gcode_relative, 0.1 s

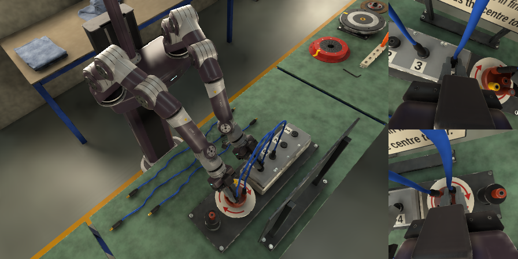R 668 -102 139, 64 0 -77, 0 -100 0, 14. L 647 74 133, 71 12 -69, 17 -99 1, 14. Base. Camera 875 -389 1066, -48 35 -81, 68 72 -9

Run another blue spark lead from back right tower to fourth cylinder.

T1 G91 G1 X0.0 Y0.0 Z0.0 A0.0 B0.0 C0.0 S29.5
T2 G91 G1 X0.0 Y0.0 Z0.0 A0.0 B0.0 C0.0 S29.2
